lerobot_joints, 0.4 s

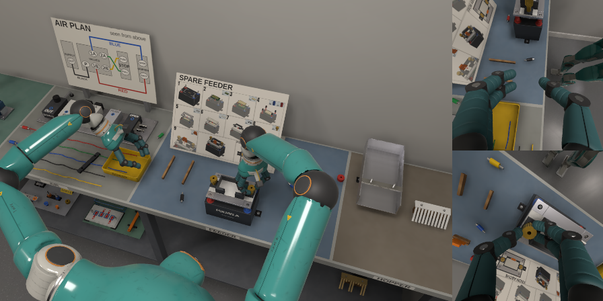R joints 126 40 -119 83 -51 65 104, 510 -91 1009, 0 0 -100, -58 82 0, 15, tips 0 -16 145, 12 16 146, -12 17 146. L joints 65 81 -47 89 -54 78 -154, 482 286 1044, 5 -62 -78, -100 -9 1, 37, tips 0 27 145, 12 -27 147, -12 -26 147. Torso joints 482. Base. Camera -178 -278 2054, 59 23 -77, 33 -94 -3
{"right_j1.pos": 125.5, "right_j2.pos": 40.2, "right_j3.pos": -119.0, "right_j4.pos": 82.5, "right_j5.pos": -50.8, "right_j6.pos": 64.7, "right_j7.pos": 103.5, "right_grip.pos": 12, "right_thumb_x.pos": 0.0, "right_thumb_y.pos": -15.7, "right_thumb_z.pos": 145.2, "right_index_x.pos": 11.5, "right_index_y.pos": 15.6, "right_index_z.pos": 146.1, "right_middle_x.pos": -11.5, "right_middle_y.pos": 16.6, "right_middle_z.pos": 146.3, "left_j1.pos": 65.2, "left_j2.pos": 80.8, "left_j3.pos": -47.3, "left_j4.pos": 88.5, "left_j5.pos": -54.0, "left_j6.pos": 77.8, "left_j7.pos": -154.0, "left_grip.pos": 29, "left_thumb_x.pos": 0.0, "left_thumb_y.pos": 27.1, "left_thumb_z.pos": 145.3, "left_index_x.pos": 11.5, "left_index_y.pos": -26.7, "left_index_z.pos": 146.9, "left_middle_x.pos": -11.5, "left_middle_y.pos": -26.3, "left_middle_z.pos": 146.9, "t1.pos": 481.8, "forward.pos": 0.0, "left.pos": 0.0, "turn_left.pos": 0.0}

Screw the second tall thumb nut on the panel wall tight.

{"right_j1.pos": 131.4, "right_j2.pos": 37.2, "right_j3.pos": -128.4, "right_j4.pos": 83.0, "right_j5.pos": -41.7, "right_j6.pos": 59.9, "right_j7.pos": 146.1, "right_grip.pos": 0, "right_thumb_x.pos": 0.0, "right_thumb_y.pos": 0.9, "right_thumb_z.pos": 137.6, "right_index_x.pos": 11.5, "right_index_y.pos": 2.7, "right_index_z.pos": 141.2, "right_middle_x.pos": -11.5, "right_middle_y.pos": 3.0, "right_middle_z.pos": 141.5, "left_j1.pos": 65.5, "left_j2.pos": 81.1, "left_j3.pos": -47.1, "left_j4.pos": 88.9, "left_j5.pos": -53.9, "left_j6.pos": 77.8, "left_j7.pos": -153.8, "left_grip.pos": 29, "left_thumb_x.pos": 0.0, "left_thumb_y.pos": 28.0, "left_thumb_z.pos": 145.1, "left_index_x.pos": 11.5, "left_index_y.pos": -26.8, "left_index_z.pos": 146.9, "left_middle_x.pos": -11.5, "left_middle_y.pos": -26.1, "left_middle_z.pos": 146.9, "t1.pos": 480.3, "forward.pos": 0.0, "left.pos": -0.1, "turn_left.pos": 0.0}
